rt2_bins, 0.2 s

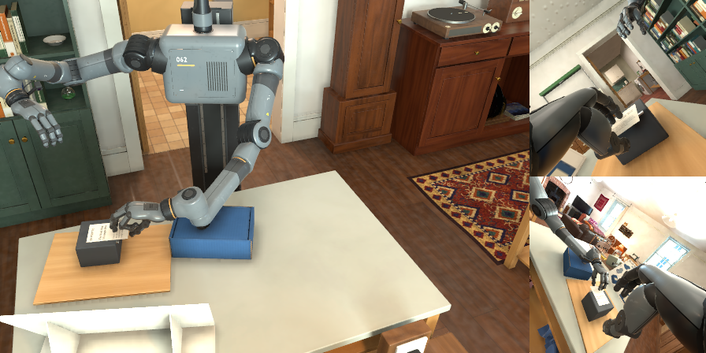R 434 -426 1083, 25 28 -93, 59 71 38, 56, tips 17 10 124, 27 83 125, 6 83 125, -16 83 121. L 613 -194 891, 11 -62 -78, -13 77 -63, 36, tips 17 -20 123, 26 -73 124, 6 -73 125, -13 -40 66. Base. Camera 1665 204 1829, -81 0 -58, 0 100 1

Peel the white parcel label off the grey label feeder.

0 128 127 128 128 128 128 106 128 128 128 128 128 128 128 128 128 128 128 128 129 125 128 128 128 128 183 128 124 128 128 131 128 128 132 128 128 128 128 128 128 128
